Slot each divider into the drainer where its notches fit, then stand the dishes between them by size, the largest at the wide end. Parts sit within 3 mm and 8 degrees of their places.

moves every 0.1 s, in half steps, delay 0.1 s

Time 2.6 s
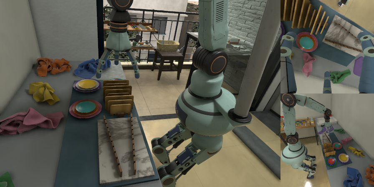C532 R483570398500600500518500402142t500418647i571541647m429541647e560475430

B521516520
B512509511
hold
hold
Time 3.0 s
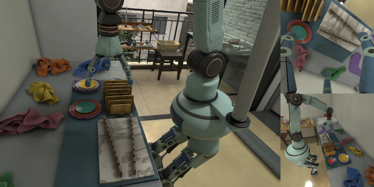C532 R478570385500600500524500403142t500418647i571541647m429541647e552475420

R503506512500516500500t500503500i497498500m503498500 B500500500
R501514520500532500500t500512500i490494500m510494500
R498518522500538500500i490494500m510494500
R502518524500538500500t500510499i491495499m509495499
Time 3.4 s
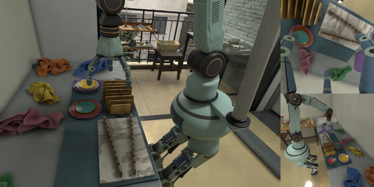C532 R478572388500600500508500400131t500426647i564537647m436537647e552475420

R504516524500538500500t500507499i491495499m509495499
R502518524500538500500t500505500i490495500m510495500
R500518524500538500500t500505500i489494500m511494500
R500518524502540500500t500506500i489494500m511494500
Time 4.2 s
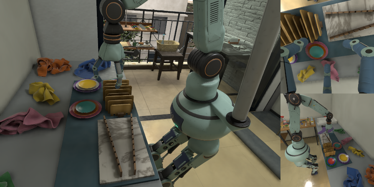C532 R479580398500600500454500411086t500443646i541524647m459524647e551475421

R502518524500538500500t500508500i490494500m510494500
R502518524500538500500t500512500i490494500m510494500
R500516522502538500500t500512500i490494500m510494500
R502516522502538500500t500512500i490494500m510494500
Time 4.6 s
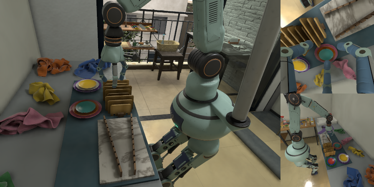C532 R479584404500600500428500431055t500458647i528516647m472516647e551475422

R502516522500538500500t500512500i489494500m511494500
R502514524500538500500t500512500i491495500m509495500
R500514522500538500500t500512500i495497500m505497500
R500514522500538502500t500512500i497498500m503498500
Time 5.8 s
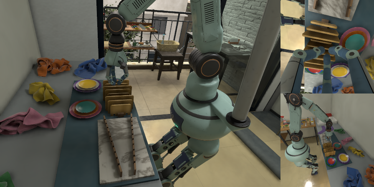C532 R480594420500600500401501512013t500484646i512507646m488507646e547476424

R502512526500538500500
R502512526502538502500m500501500
R502512524502538502500
R502510524500538500500
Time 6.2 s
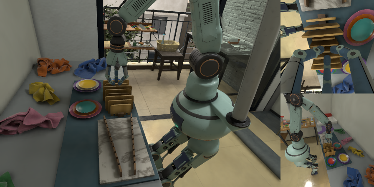C532 R480597426500600500409500540017t500483647i514508646m486508646e546476425

R500508524500540500500
R500508524500540500500
R502510524500538500500
R502510524500538500500
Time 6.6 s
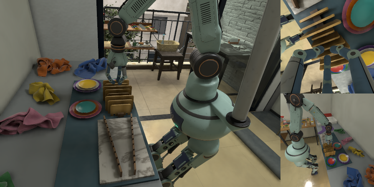C532 R480598431500600500425500566017t500483647i514508647m486508646e545477426

R500510524502538500500
R500510524502538500500
R502508524500538500500
R502508524500538500500
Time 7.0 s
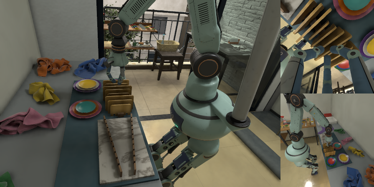C532 R481601436500600500447500585017t500483647i514508647m486508646e543477427

R502510522500538500500
R501514520500538500500
R501522516502528500500
R501528512502518500500
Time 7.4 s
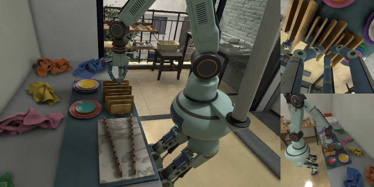C532 R481603441500600500473500596017t500483647i514508647m486508646e541478429

R501520508
hold
hold
hold
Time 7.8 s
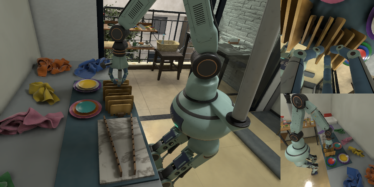C532 R481607442500600500478500598017t500483647i514508647m486508646e538479429

R496508500
R494516500
R496520500
R498520500t500506500i496498500m504498500
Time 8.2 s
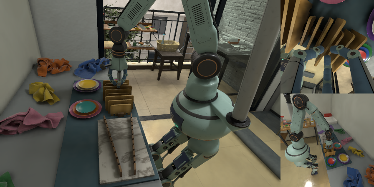C532 R480609442500600501478500598017t500483647i514508647m486508646e537480430

R500516500
R500510500t500506500i495498500m504497500
Rt500500499i499500500m504497500
Ri501500500m504497500
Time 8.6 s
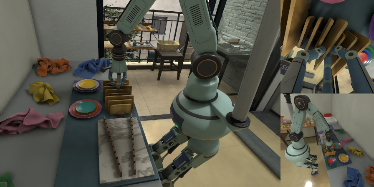C532 R480612442500600501478500598009t500488648i511507647m489507647e534481430

Rm505496500
Rm503497500
Rt500507497i492495496m507495495
Rt500514494i484491491m514491490
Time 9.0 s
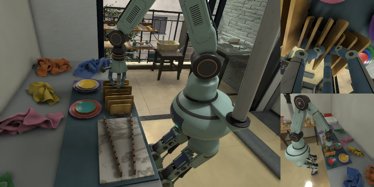C532 R480612442500600501478500598008t500486647i512507647m493505648e534482430

R500498500t500518491i480488487m518488486
R500482500t500517491i485490489m515488487
R500460500i484489488m516487487
R500436500502500502500
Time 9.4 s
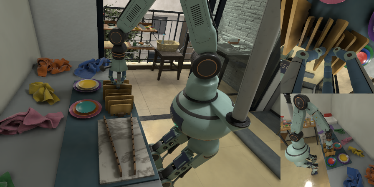C532 R480609442500600500478500598002t500488646i506505645m495505646e535481430

R500416498504500502500m515487488
R503406492508500501500
R503404480510500501500
R506424448512500501500
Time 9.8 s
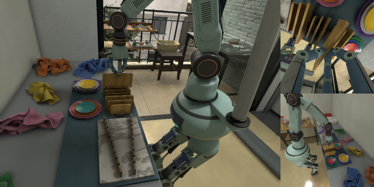C532 R480593442499600504478496597002t500488646i506505645m495505646e548475427

R510450417512500503500
R513474401512500503500
R516490395512500501500
R516502395510498501500
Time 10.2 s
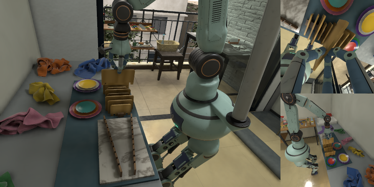C532 R483581423497599514478485596002t500488646i506505645m495505646e559472424

R514506393508498503500
R514510393508500503500m514486488
R514516395508500501500
R513530399508500501500
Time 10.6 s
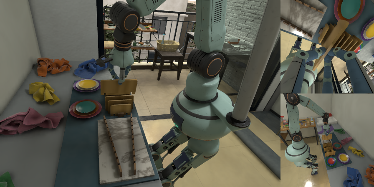C532 R486582403495598521478478595001t500488646i506505645m495504646e556473421

R512542413508500503500
R508560450
R501572486
R500564504
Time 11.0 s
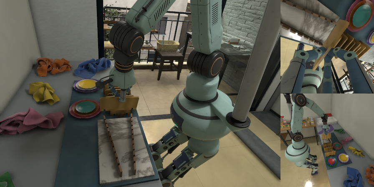C532 R489593385493596527478472593001t500488646i506505644m495504646e547477412

R500548506
R500524502t501517491m513486489
R500508500
hold
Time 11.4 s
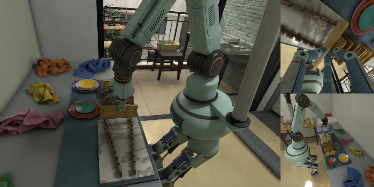C532 R489602386494596527478472594001t500488646i506505644m495504646e541480409

hold
R500502502498498498500
R502506502498496498500
R502508504498496498500
R502510504
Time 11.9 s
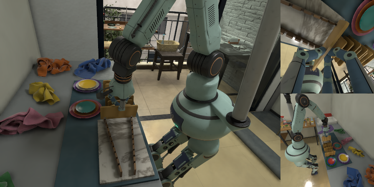C532 R489602386494596526476474593001t500488646i506505644m495504646e541480409

R500510504t501517490m512485489
R500510502
R500510502
R498510502
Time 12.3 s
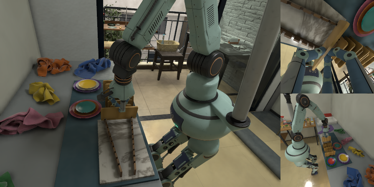C532 R489605387495597525475474593001t500488646i506505644m495504646e540481408

R498508502
R500504498
R502502494
R503502492
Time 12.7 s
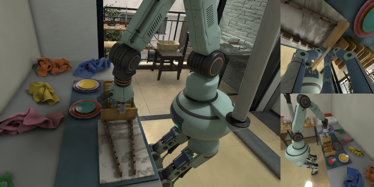C532 R489606387494597525475474593001t500488646i506505644m495504646e539481408

R500502496498500500500t501518490
R500500504492500497500t501518490m518489487
R499500510486500497500t501518490
R497500514486500497500t501518490
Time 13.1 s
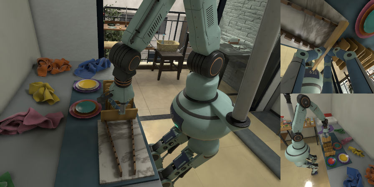C532 R489607387495597523475476594002t500488646i506505644m495504646e539481408

R497500514486500497500t501517490
R497502512484500497500t501517490
R497502512484500497500t501517490
R499502512484500497500t501517490
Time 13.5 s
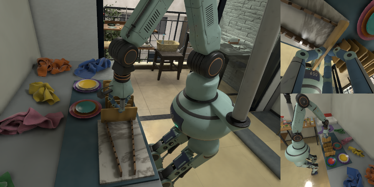C532 R489607389497599514475486596001t500488646i506505644m495504646e540480412

R499502512484500497500t501517490
R497504512484500497500t501517490
R497504512484500497500t501517491
R497506510488500497500t501517491
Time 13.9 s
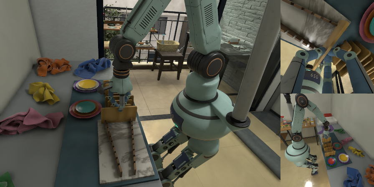C532 R488607391500600502474498597001t500488646i506505644m495505646e541479415

R500508504t501517491
R500508500t501509496i492494495m509494494
R500504498t500500499i499500500m501500500
R500502498t500498500i502501500m498501500
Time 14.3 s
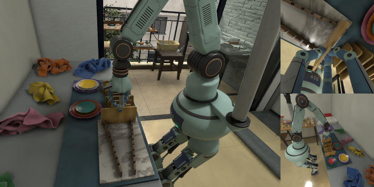C532 R488609392501600495475505597002t500488647i506505645m495505646e539480416

Rt500498500m498501500
hold
hold
Rt500500499
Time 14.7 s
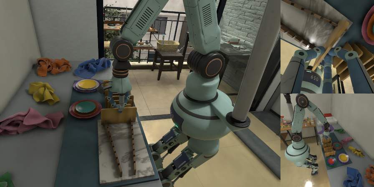C532 R488609392501600495475505597007t500485647i508506645m493506646e539480416

R500486500t500498500i502501500m498501500
R500464500t500498500i503501500
R499452518t500499500i502501500m497501500
R492454548502502500500i503501501m495502500
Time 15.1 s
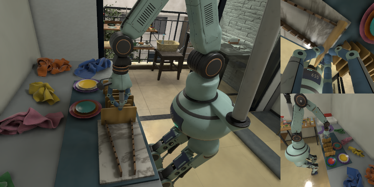C532 R488604392501600495474505597011t500483647i510507645m491507646e542478417

R488466575i503501502
R485484593502502500500i503501502
R482496603504502500500m498500501
R482500605i502500500
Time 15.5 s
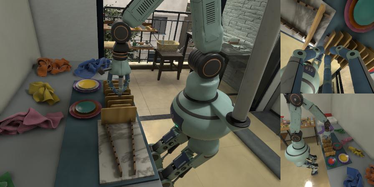C532 R485598410501600496476505597015t500484646i513508646m487509646e547476422

R482500607504500500500
R482500605504502500500i501500500
R482502605504502500500
R482502607
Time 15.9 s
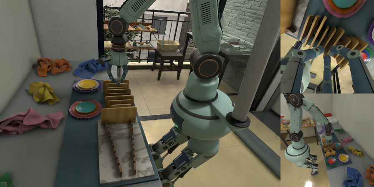C532 R481598433500600497477503597017t500483646i514508646m486508647e545476426

R482506605504500500500
R484512605506502500500
R488526579
R493546538
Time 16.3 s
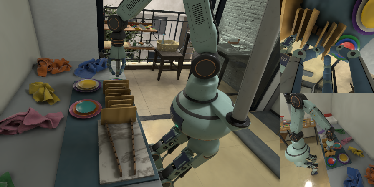C532 R477599453500600499478501597017t500483646i514508646m486508647e539479432

R497546508
R500524500
hold
hold
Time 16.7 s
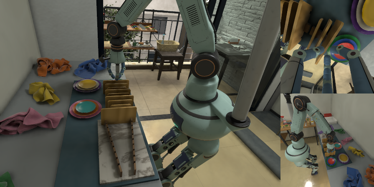C532 R476607458500600500478500598017t500483646i514508646m486508647e533482435

hold
hold
hold
R498518498
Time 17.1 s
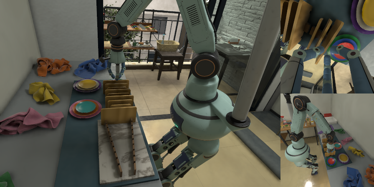C532 R477607458500600500478500598017t500483646i514508646m486508647e533482435

R498532498t500505500i496498500m505497500
R498526500
R498512500t500505500i496498500m505497500
Rt500499500i496497500m506497499
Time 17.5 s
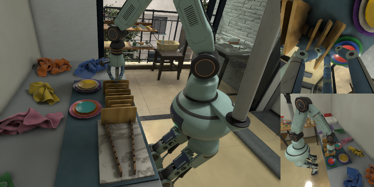C532 R476612458500600500478500598010t500487647i511507647m489507647e530484436

Rt500499500i500499500m503497499
Rt500507497i493495496m507495496
Rt500515493i487492491m512492491
Rt500519490i482489487m517489487
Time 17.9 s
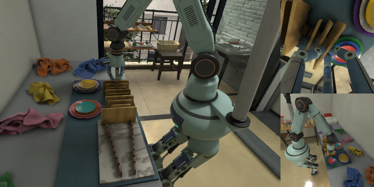C532 R476612458500600500478500598006t500486647i509506646m493505647e530484436

Ri485489489m515488488
R500498500
R500482500m514487489
R500460500
R502436500502500500500
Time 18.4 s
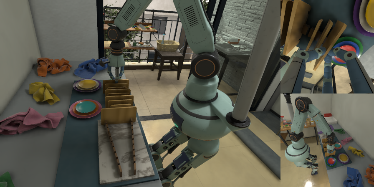C532 R476611458500600500478500598002t500489646i506505645m495505645e531484436

R502416500504500500500
R501404492506500502500i487488490
R501402480508500503500
R510422449510500501500m513486489
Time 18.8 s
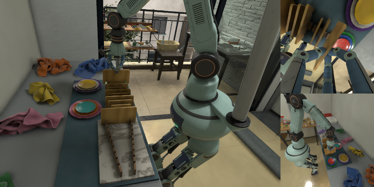C532 R476594458499600503478497597002t500489646i506505645m495505645e542478432

R514450419510500501500
R517476401508498501500
R518492395508498501500
R518498395508500501500i488487490m512486489
